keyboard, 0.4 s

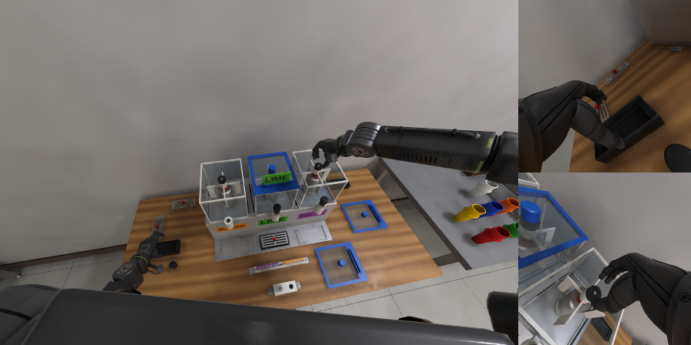R 220 473 424, -1 100 1, -36 -1 93, 34, tips 12 16 104, 20 62 106, 5 63 105, -8 34 56, -18 33 50. L -427 794 221, -5 97 25, 15 25 -96, 70, tips 13 2 105, 20 -80 105, 5 -80 106, -8 -34 55, -18 -33 50. Base. Head 5 52. Camera 849, 0 79 62, 100 0 0

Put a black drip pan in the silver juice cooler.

R> x1 L> a2 f6 s1
